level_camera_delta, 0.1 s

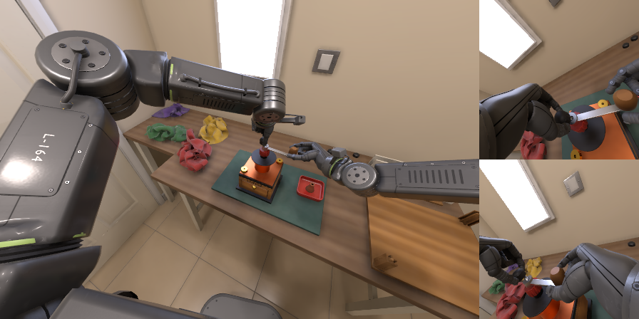R 169 347 387, -85 36 38, 41 0 91, 18, tips 13 18 104, 13 61 105, 5 36 62, -8 34 56, -18 33 50. L 82 328 423, 0 100 0, -7 0 -100, 11, tips 12 -23 104, 12 -56 105, 6 -38 53, -8 -36 47, -18 -35 43. Base. Camera 576, 0 70 71, 100 0 0

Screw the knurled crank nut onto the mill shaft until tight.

R500500500500500500501t500500500i500500500m501500500r499500500l500500500 L501499501500500500489t501488497i502512497m500500500r500500500l500500500 B500500500
